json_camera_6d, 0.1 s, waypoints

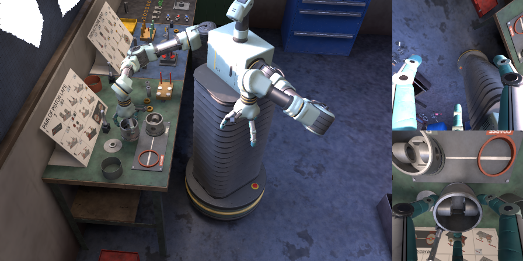R -327 -27 1734, -1 67 74, -56 61 -56, 82, tips 0 -49 146, 42 24 146, -43 25 146. L 185 -8 1382, -2 68 73, -99 -12 9, 142, tips 0 82 147, 71 -41 147, -71 -41 147. Base. Camera 1390, 2 -68 -73
{"right": {"position": [-0.327, -0.027, 1.734], "rotation": [0.831, 0.419, -0.367, -0.557, 0.613, -0.561], "gripper": 0.082, "thumb": [0.000, -0.049, 0.146], "index": [0.042, 0.024, 0.146], "middle": [-0.043, 0.025, 0.146]}, "left": {"position": [0.185, -0.008, 1.382], "rotation": [-0.153, 0.724, -0.673, -0.988, -0.124, 0.091], "gripper": 0.142, "thumb": [0.000, 0.082, 0.147], "index": [0.071, -0.041, 0.147], "middle": [-0.071, -0.041, 0.147]}, "base": [0.000, 0.000, 0.000]}

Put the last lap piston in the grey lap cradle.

{"right": {"position": [-0.279, 0.014, 1.689], "rotation": [0.833, 0.416, -0.365, -0.554, 0.612, -0.565], "gripper": 0.067, "thumb": [0.000, -0.021, 0.139], "index": [0.006, 0.004, 0.133], "middle": [-0.006, 0.004, 0.134]}, "left": {"position": [0.184, -0.009, 1.382], "rotation": [-0.153, 0.728, -0.669, -0.988, -0.129, 0.087], "gripper": 0.142, "thumb": [0.000, 0.082, 0.147], "index": [0.071, -0.041, 0.147], "middle": [-0.071, -0.041, 0.147]}, "base": [0.000, 0.000, 0.000]}
